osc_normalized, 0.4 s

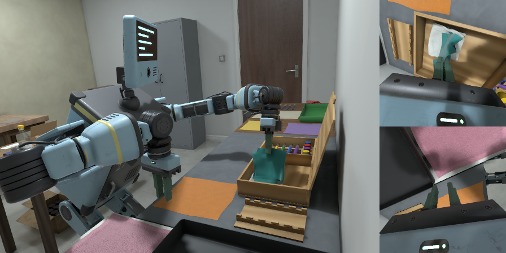R 425 -239 131, -1 0 -100, -97 24 1, 24. L 643 158 135, 0 -29 -96, 2 96 -29, 2. Base. Camera 821 -790 495, -45 86 -25, 89 45 -9

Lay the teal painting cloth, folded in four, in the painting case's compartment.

[0.000, 0.000, 0.000, 0.000, 0.000, 0.000, 0.56, 0.001, 0.217, -0.075, -0.073, -0.010, 0.000, 1.00, 0.000, 0.000, 0.000]
